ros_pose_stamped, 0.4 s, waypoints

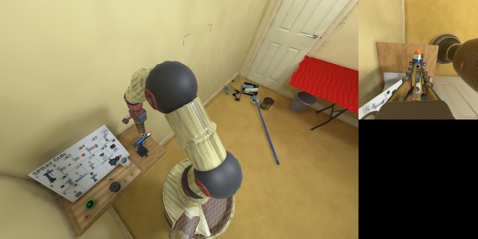R 485 -67 243, 0 9 -100, -100 -3 0, 10. Base. Camera 21 133 959, 37 -47 -80, -78 -62 0
pose: {position: {x: 0.4852, y: -0.0674, z: 0.2432}, orientation: {x: -0.718, y: 0.694, z: 0.030, w: 0.032}}
gripper: {position: 0.0096}
base: {forward: 0.0000, left: 0.0000, turn_left: 0.000}

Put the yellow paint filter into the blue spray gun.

pose: {position: {x: 0.4866, y: -0.0633, z: 0.2279}, orientation: {x: -0.718, y: 0.695, z: 0.034, w: 0.025}}
gripper: {position: 0.0060}
base: {forward: 0.0000, left: 0.0001, turn_left: 0.000}
